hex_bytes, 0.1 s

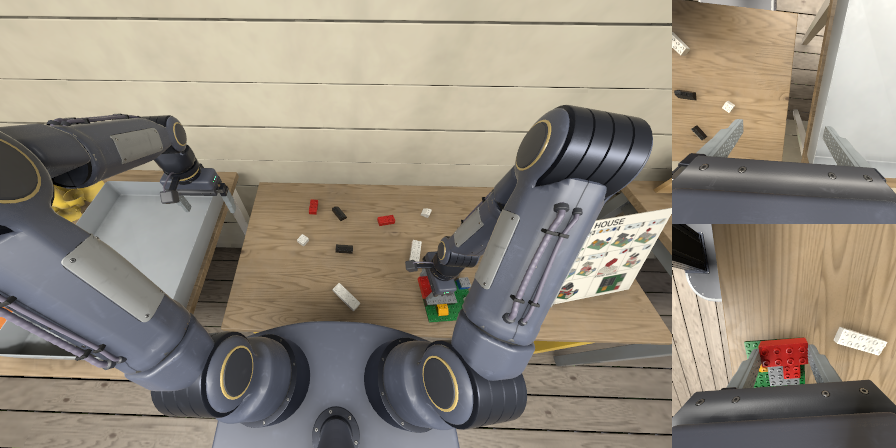R 275 733 262, -1 100 0, -9 0 100, 62. L -333 528 402, 0 100 0, -100 0 2, 110. Base. Camera 836, 0 83 55, 100 0 0

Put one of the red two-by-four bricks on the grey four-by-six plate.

7CA7E985A80480A80C862800800800800800800000800800800
